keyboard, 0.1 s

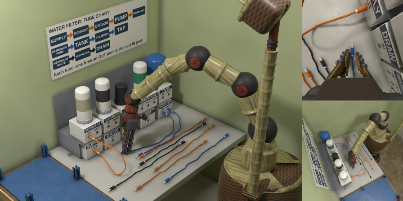R -130 1378 1909, -15 99 -8, -44 1 90, 20. Camera 1418, 0 50 87, 100 0 0

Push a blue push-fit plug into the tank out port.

> f4
